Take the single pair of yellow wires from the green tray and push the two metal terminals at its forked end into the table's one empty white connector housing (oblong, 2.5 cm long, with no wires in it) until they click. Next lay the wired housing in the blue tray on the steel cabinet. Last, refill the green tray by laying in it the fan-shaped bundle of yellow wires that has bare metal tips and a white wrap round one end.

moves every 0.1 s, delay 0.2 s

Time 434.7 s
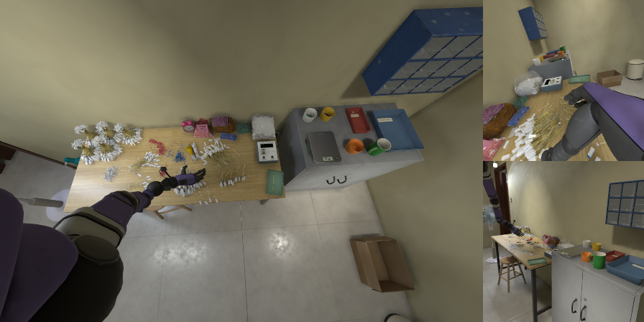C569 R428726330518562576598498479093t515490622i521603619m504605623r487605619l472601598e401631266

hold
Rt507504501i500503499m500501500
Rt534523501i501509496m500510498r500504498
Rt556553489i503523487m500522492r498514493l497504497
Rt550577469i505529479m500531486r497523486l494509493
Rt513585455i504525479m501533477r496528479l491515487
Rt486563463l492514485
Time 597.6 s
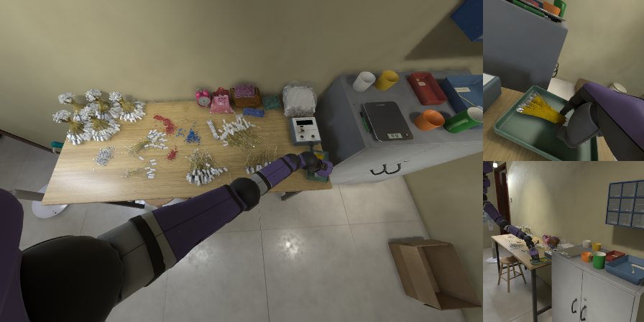C569 R597700323510596526597496477001t516532622i516564622m507533570r492529564l483531556e498622275

Rt502517494i503483496
Rt503527487i505472490m500500501l501500502
R499501500t505538479i507461482
R499500500t502521492i503479494r500500499l500500501
Rt500499500i501500500m500500499r500500499l500500499
Rt500498500i500502500m500500499r500500499
Rt500497500i500504501
Rt500497500i500504501
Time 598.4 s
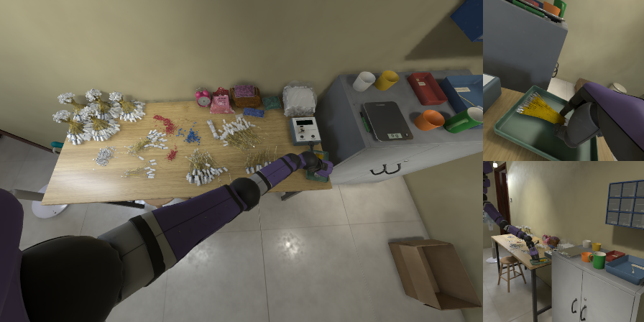C569 R597700323510596526597496477001t516532622i516563622m507533571r492529564l483531556e498622275

Rt500493500i500507500m500500503r500500503l500500503
Rm500501510r499501506l500500508
Rt499496500i499503500m500501507l500500506
Rm500500507l500501509
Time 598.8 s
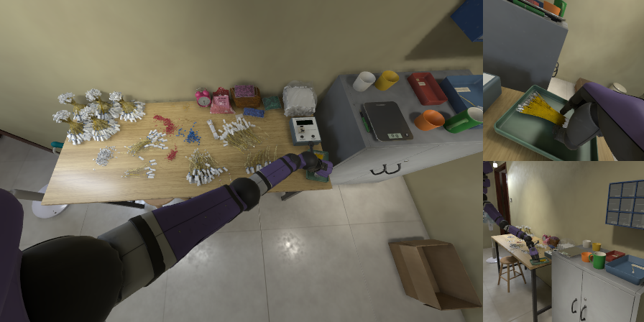C569 R596700323510596526597496477008t516527622i516569623m507533571r492529565l483531556e498622275

Rm500501506r500501503l500501505
Rr500501503
Rm500501503r500501503l500501502
R499496500m500501503r499501503l500501502
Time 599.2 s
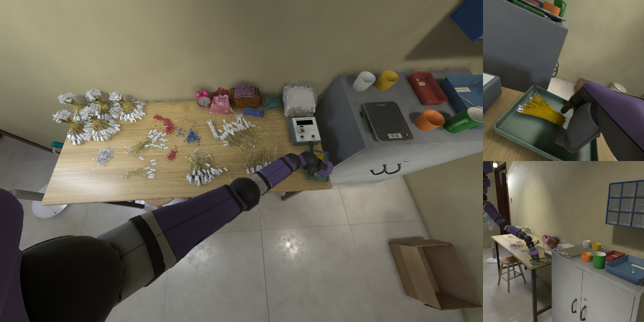C569 R596700323510596526597496477014t515524622i515571623m507533581r492530572l482531565e498622275

R499490500m500501502l500501502
R499480499500498499500m499501502r500500502l500501502
R497468497498496496500m499501501l500501502
R493461492497494493500m500501501r500500501
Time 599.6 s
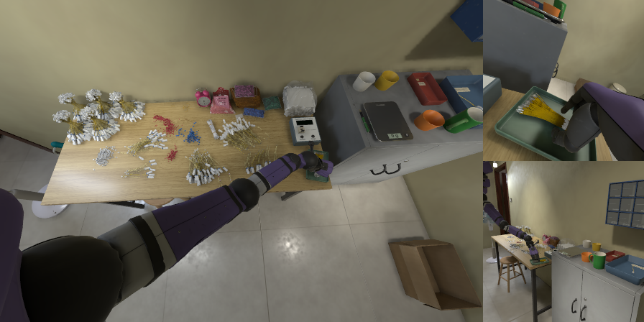C569 R596699323510596526597496477015t515524622i515572623m507535585r491532576l482532567e497624274

R487461489496493493500m500501501
R483466482496493493500l500500501
R480470478496493493500
R475475475496493493500
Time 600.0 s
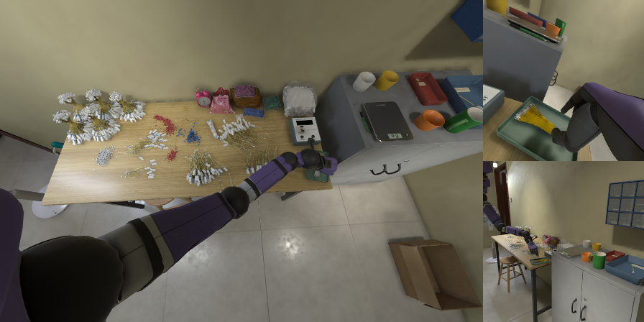C569 R594685320515596523598488485015t515524622i515572623m506536586r491532578l482533569e489631269

R474478473496493493500
R479484478497494494500
R489493487
R498498497
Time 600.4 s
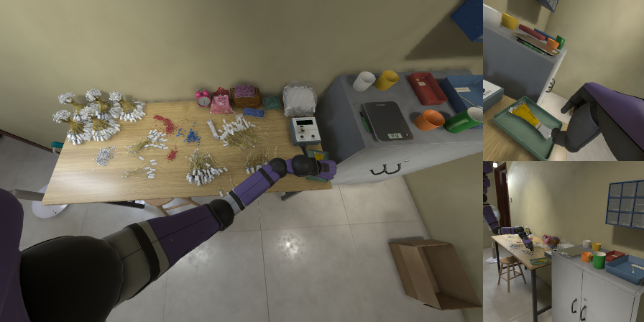C569 R584673309523595520597477497015t515524622i515572623m506536587r491532578l482533569e474641257

hold
hold
hold
hold
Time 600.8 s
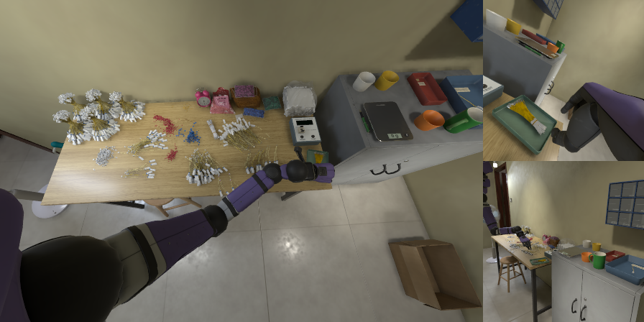C569 R582671308524595520597475498015t515524622i515572623m506536587r491532578l482533569e473642256

hold
hold
hold
hold
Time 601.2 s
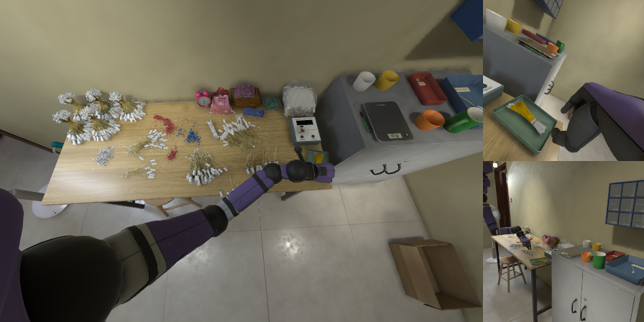C569 R582672308524595519597475498015t515524622i515572623m506536587r491532578l482533569e473642256

hold
hold
hold
hold
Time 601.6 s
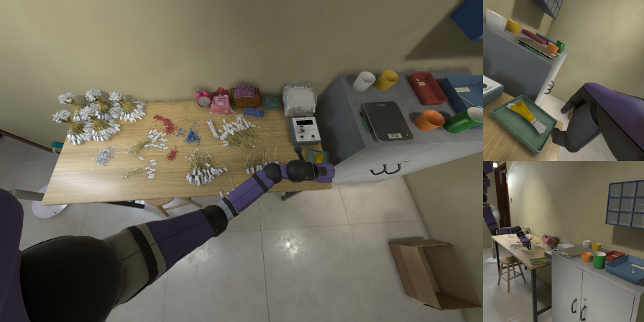C569 R582672308524595519597475498015t515524622i515572623m506536587r491532578l482533569e474642256

done
